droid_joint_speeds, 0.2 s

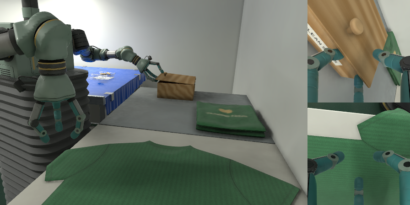R joints 85 47 -72 95 136 -132 11, 516 -287 151, 0 0 -100, 11 99 0, 57, tips 0 -36 147, 32 18 147, -32 19 147. L joints 114 134 -112 128 -137 48 9, 294 611 121, 80 27 -54, 51 17 84, 56, tips 0 36 147, 31 -18 147, -31 -18 146. Torso joints 307. Base. Camera 992 -638 408, -48 82 -30, 86 51 2

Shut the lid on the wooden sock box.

[0.00, 0.00, 0.00, 0.00, 0.00, 0.00, 0.00, 0.60, 0.000, 0.000, 0.000, 0.000, 0.000, 0.000, 0.000, 0.000, 0.000, -0.11, 0.10, 0.01, 0.06, 0.05, -0.03, -0.06, 0.61, 0.000, 0.000, 0.000, 0.000, 0.000, 0.000, 0.000, 0.000, 0.000, 0.000, 0.000, 0.000, 0.00]
